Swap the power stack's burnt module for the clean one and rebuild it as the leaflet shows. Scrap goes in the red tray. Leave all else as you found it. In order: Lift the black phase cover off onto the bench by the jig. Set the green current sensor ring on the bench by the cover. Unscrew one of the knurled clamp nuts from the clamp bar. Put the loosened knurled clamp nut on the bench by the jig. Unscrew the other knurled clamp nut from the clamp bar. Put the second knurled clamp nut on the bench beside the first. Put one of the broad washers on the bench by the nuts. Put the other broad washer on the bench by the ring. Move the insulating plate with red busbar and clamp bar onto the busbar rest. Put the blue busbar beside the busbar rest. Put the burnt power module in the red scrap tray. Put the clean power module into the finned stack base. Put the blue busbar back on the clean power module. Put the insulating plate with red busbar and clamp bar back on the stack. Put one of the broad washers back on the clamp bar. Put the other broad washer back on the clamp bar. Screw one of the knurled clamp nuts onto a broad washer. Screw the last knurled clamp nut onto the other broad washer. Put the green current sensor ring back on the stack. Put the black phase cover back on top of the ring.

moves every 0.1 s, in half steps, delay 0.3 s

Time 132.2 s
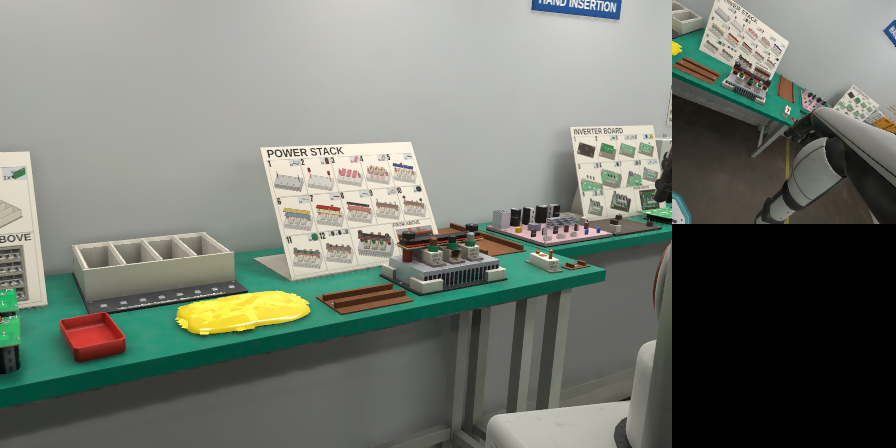C513 R640541471500600501480499598136t521485675i530648677m506649678r482650673l460647646e578462369

hold
B504499504
B514496513
B528492525
B541488536
B550486545
B556485550
B556485551
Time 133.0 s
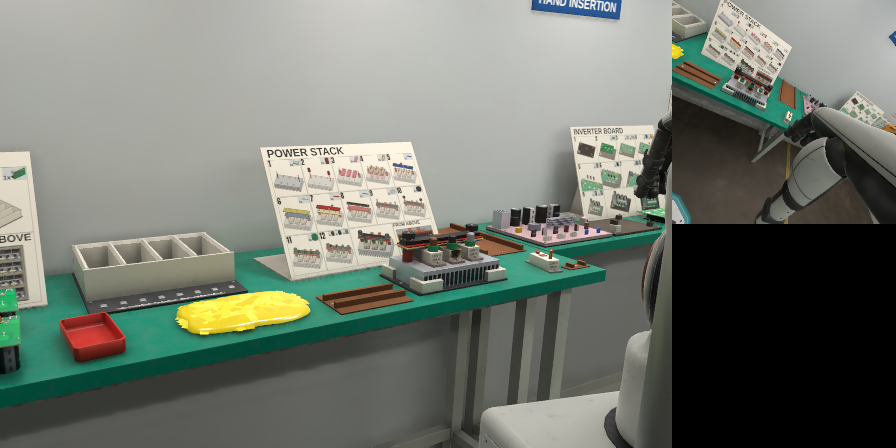C513 R635541481500600502475498597136t521484675i530648677m506649678r482650673l460647646e578462375

B553485549
B545487542
B536490533
B524494522
B510497510
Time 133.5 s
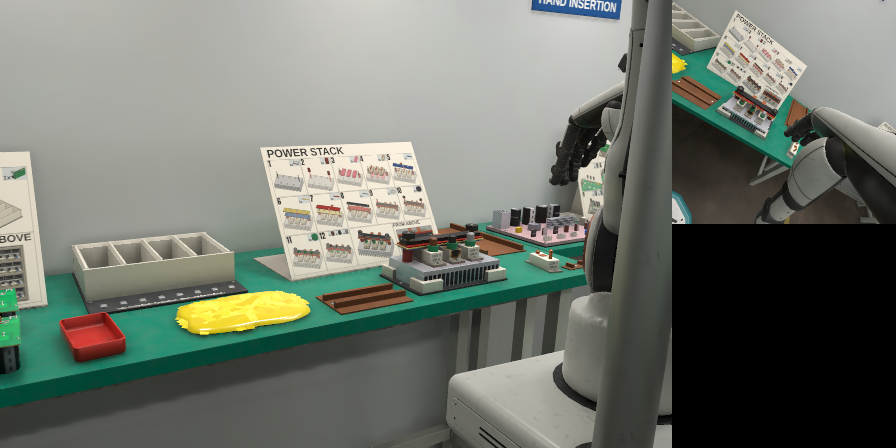C513 R614541518500600501458500591136t521484675i530648677m506649678r482650673l460647646e578462402

hold
hold
hold
hold
hold
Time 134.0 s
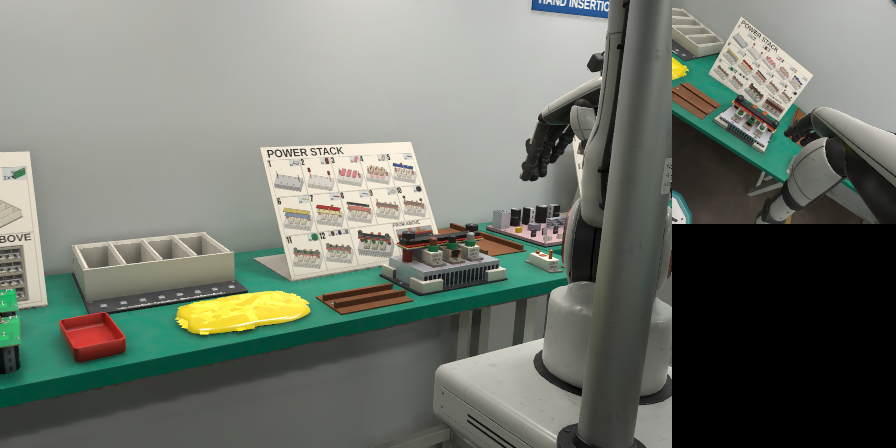C513 R607541527500600501453499588136t521484675i530649677m506649678r482650673l460647646e577462411

hold
E492502
E471508
E449515
E440518
E454514
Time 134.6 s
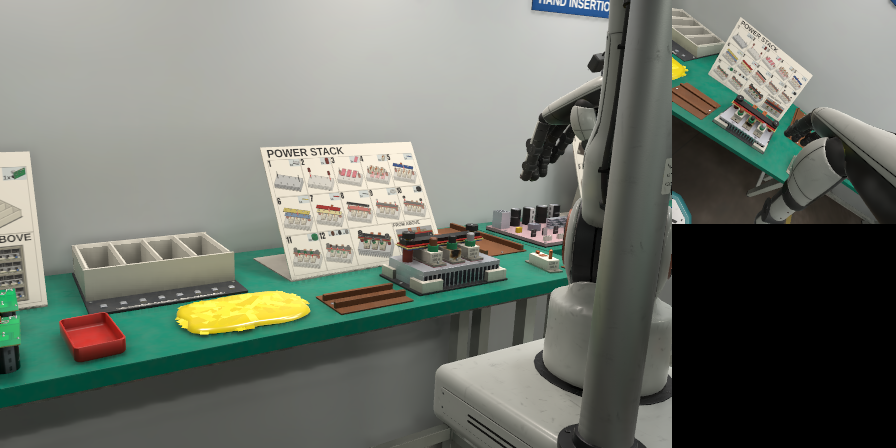C513 R607541527500600501453499588136t521484675i530649677m506649678r482650673l460647646e577462411

hold
hold
hold
hold
hold
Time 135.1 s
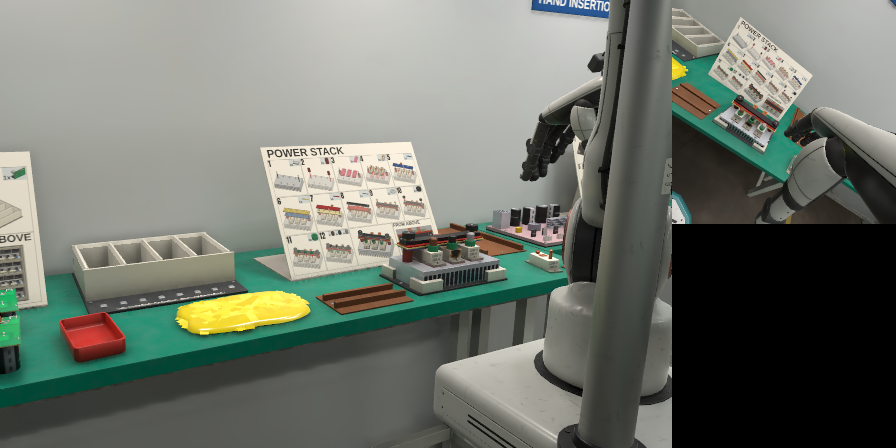C513 R607541527500600501453499588136t521484675i530649677m506649678r482650673l460647646e577462411

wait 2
Ri499500500m500495500r500499500
Ri496500500m500466495r500478502l501493503
Ri494500500m501428470r500439488l503462509
Ri493500499m502429443r503415448l509420487
Rm503458441r503438427l509420448
Rm502486467l505456436
Rm501497489r501497479l501492459
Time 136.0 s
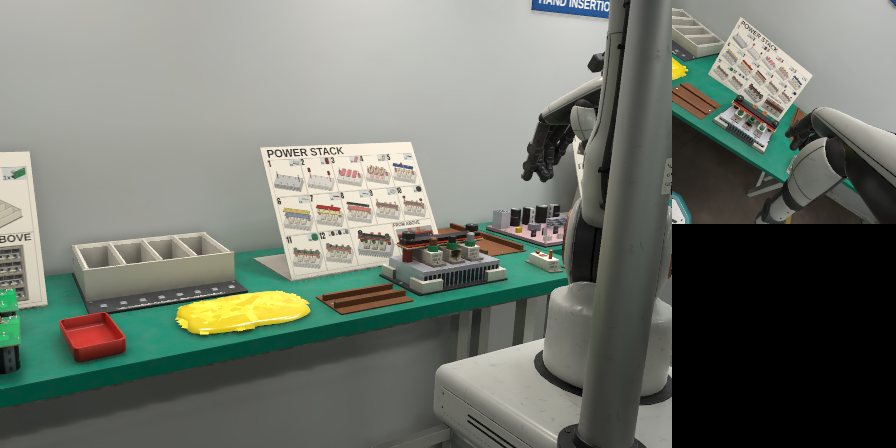C513 R607541527500600501453499588121t521484675i526649677m506606669r482618673l461632652e577462411

Rm500498493r501500496l501501487
Rt500501500i499500500r501501494l501502494
R486502507500510500500t500507501i500494500r500501494
R469506518500522500500t500512501i500490500l500501497
R457510526501530498500t500515501i501489500
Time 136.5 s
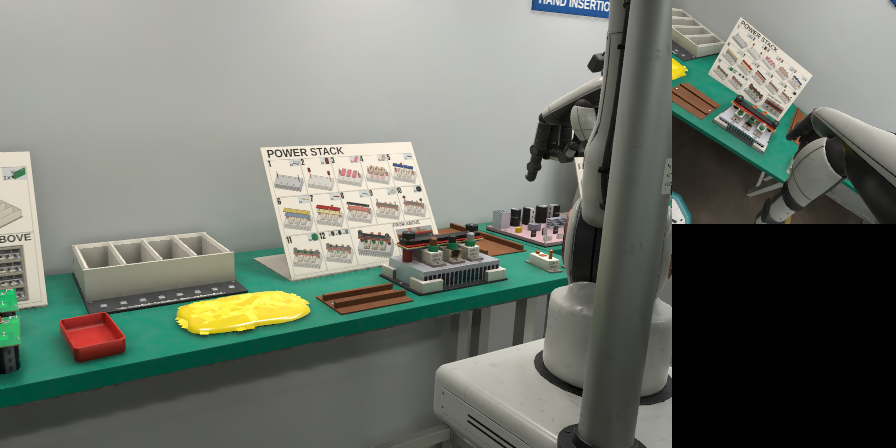C513 R607541527500600501453499588097t521484675i521643678m509563609r486556600l469554589e577462411

R449510529503536499500t500513500i500489499
R455508525504530500500t500512500i500489500
R474502515504518500500t500512500i500488500
R491500505t500512500i500487498
Rt500511500i500488493
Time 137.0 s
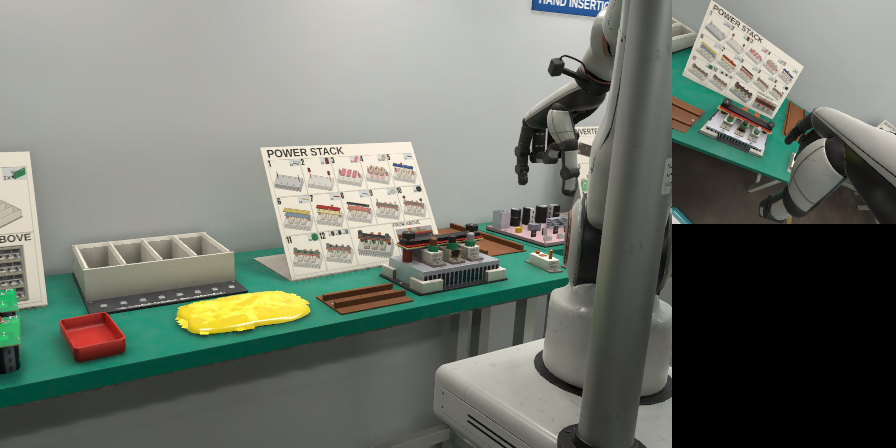C513 R598543532500600500473500596072t522502677i522629678m508562606r486557594l470555585e579464406

Rt500509496i501488484
Rt500509490i502489482
Rt501510483i502490488
Rt500505488i501490495
Rt500504490i501491499
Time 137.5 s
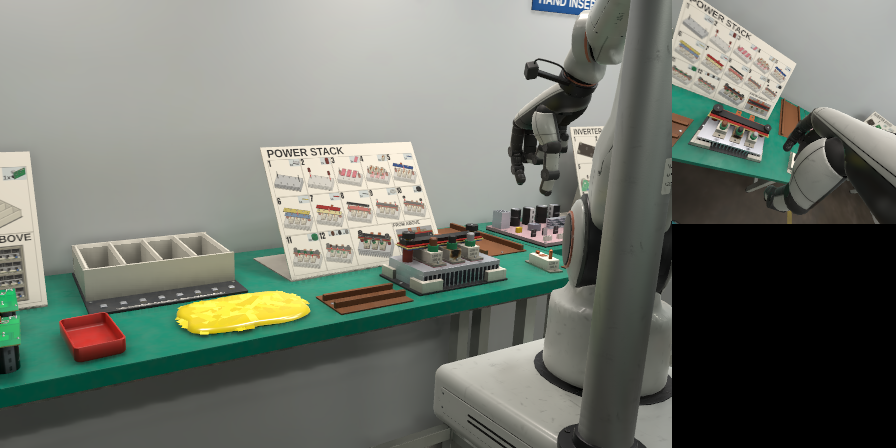C513 R595544534500600502480499598043t522520676i522606669m508562606r486557594l470555585e581464403

Rt501508494
Rt502511496i501494500
Rt502510498i501494500
Rt501506499
Rt500507500
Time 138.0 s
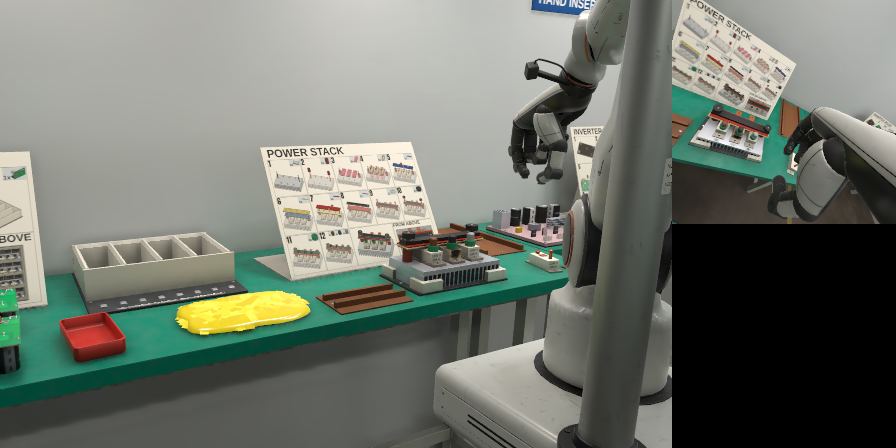C513 R595544534500600502480498598023t523532657i524592657m509561605r486557594l470555585e581464403

Rt500502498i501494497m500500499r500500498l501500499
Rt500498500i500500499m500501500r500500499l501500500
R493500506t500502500i499501500
R481504520500502500500t500507498i500495498m500500499r500501499l500500499
R466508536502508501500t500502500i499501501m500500501r500500501l500500501
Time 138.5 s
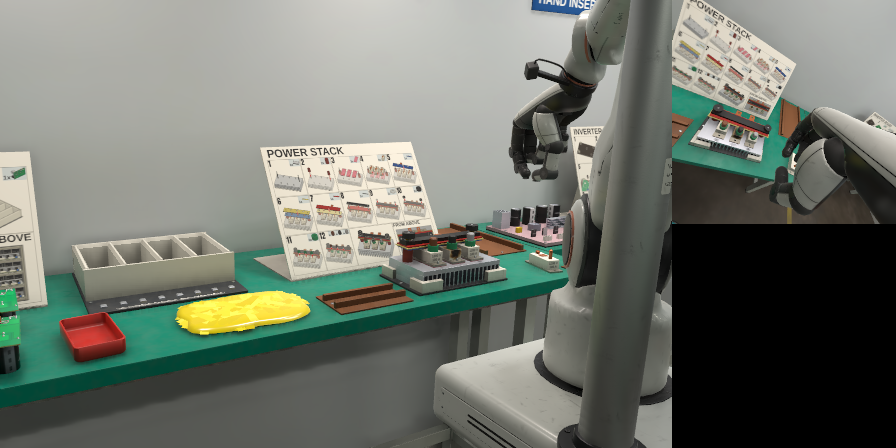C513 R595544534500600502480498598007t524545654i526585656m509561605r486557594l470555584e581464403

R450512549502516501500t500501501m500500501r500500501l500500501
R440512551502522501500
R444510542502528501500i500501500
R453506531504530500500
R456506523504530500500
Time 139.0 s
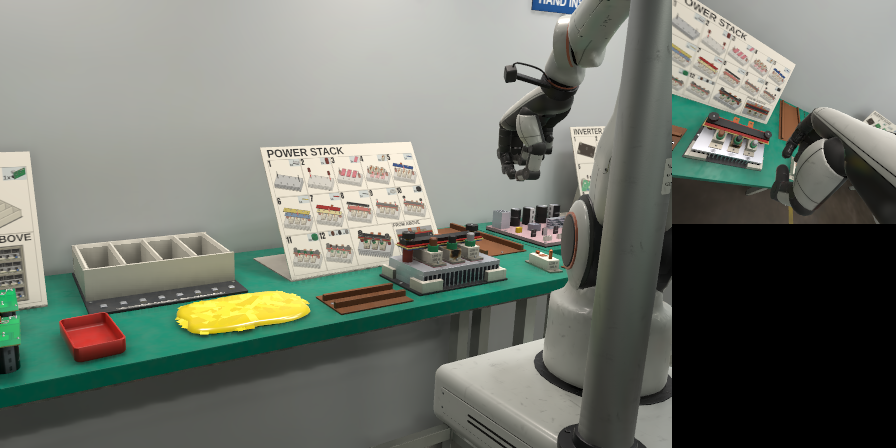C513 R588545541500600502487498599005t524547654i525585657m509562605r486557594l470555585e585463408

R458506520504530500500
R459508516504534500500
R463508511503536499500
R463520511503540499500
R459540511503544499500
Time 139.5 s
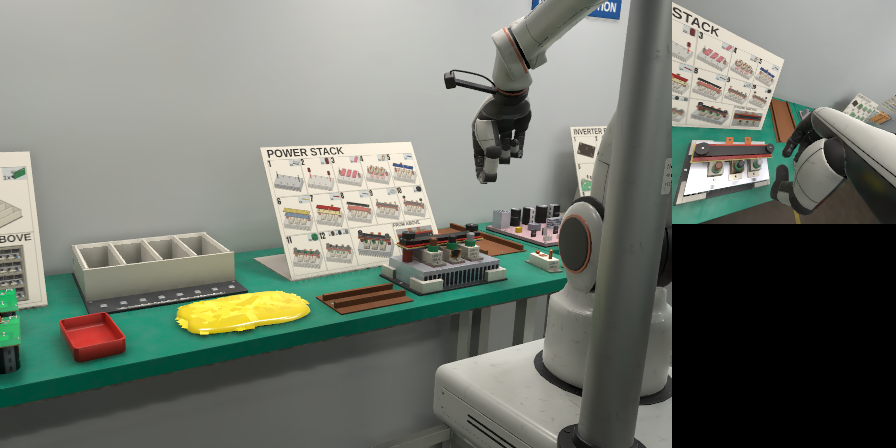C513 R575548549500600502515498599005t524547655i525586657m509562606r486557594l470556585e590461415

R461564510502540501500
R473582508500528500500
R486578503500516500500
R496560500
R499534497500502500500
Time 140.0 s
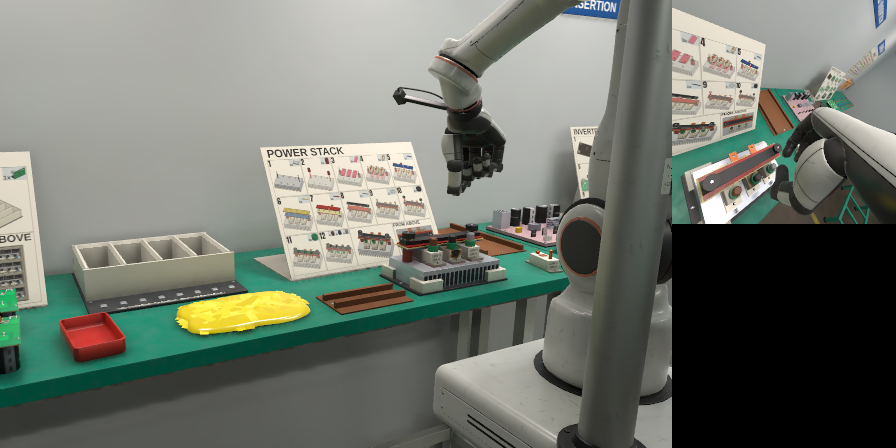C513 R564557553502600504550495586005t524548655i525586657m509562606r486557594l470556585e588460429

R501512498
hold
hold
hold
hold
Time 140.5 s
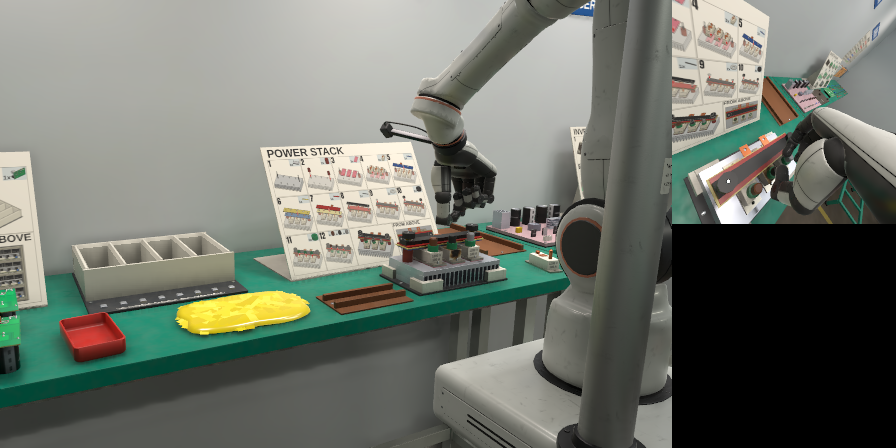C513 R562571553503600504557495582005t524548655i525586657m509562606r486557594l470556585e584460438

hold
R504514495
R508530490
R506532491
R502524496
R501514498
hold
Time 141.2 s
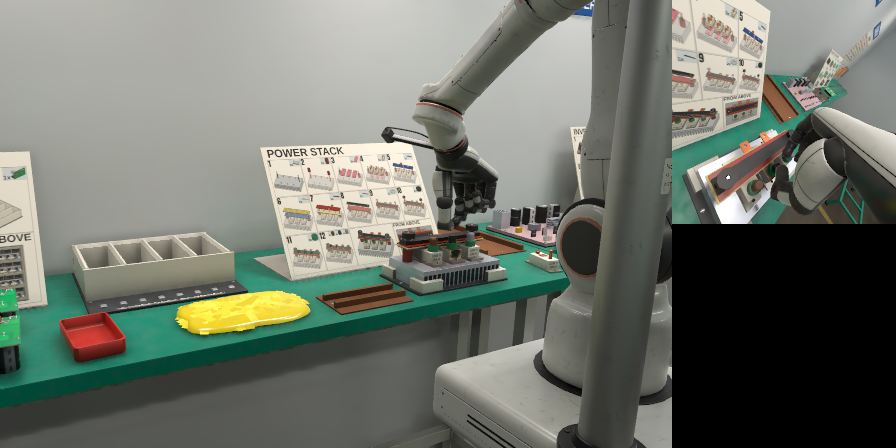C513 R563574552503600503557496582005t524548655i525586657m509562606r486557594l470556585e584460439

hold
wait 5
R501498498t500505500i500495500
hold
Rt500504500i501495500
Rt500503500i501495500
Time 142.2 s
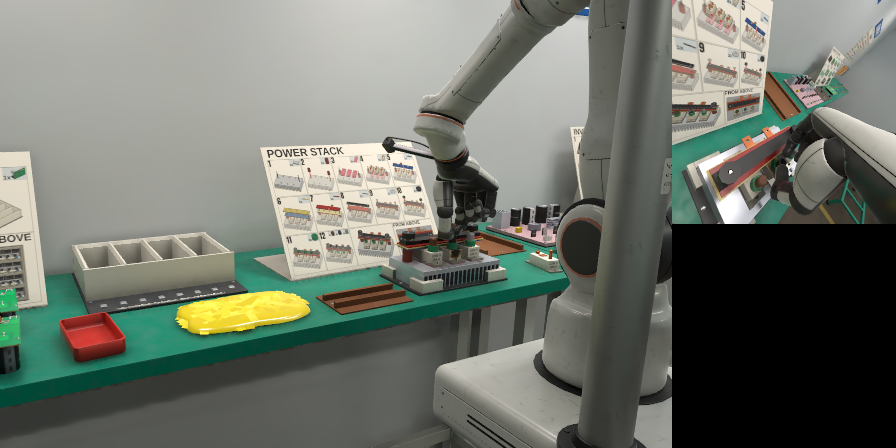C513 R563578552503600504557495582005t524548655i525586657m509562606r486557594l470556585e583460440

Rt500499499i500499499
Rt500501498i500497498m500500498r500500498l500500498
Rt501503497i501496497m500499495r500500496l501500496
Rr500500496l501501496
Rt501504498m500500495r500500496l501501496
